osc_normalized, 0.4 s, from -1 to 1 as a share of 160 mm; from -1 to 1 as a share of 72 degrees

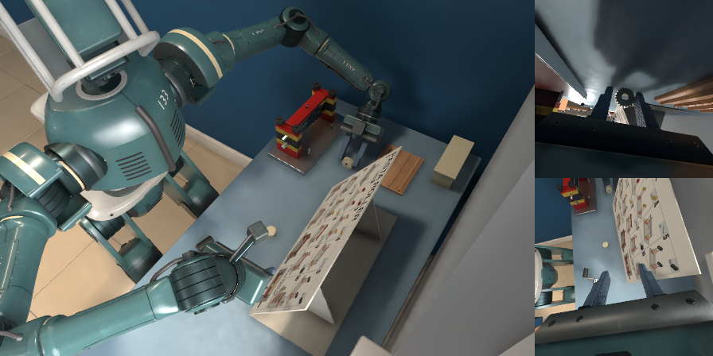R 458 -90 278, -7 57 -82, 100 5 -5, 50. L 397 412 18, 3 -73 -68, 100 2 2, 38. Base. Camera 695 -306 950, -39 46 -80, 81 58 -7

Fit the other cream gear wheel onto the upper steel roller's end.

[0.000, 0.000, 0.000, 0.000, 0.000, 0.000, 0.08, 0.000, -0.030, 0.011, 0.221, -0.049, 0.023, 0.31, 0.000, 0.000, 0.000]
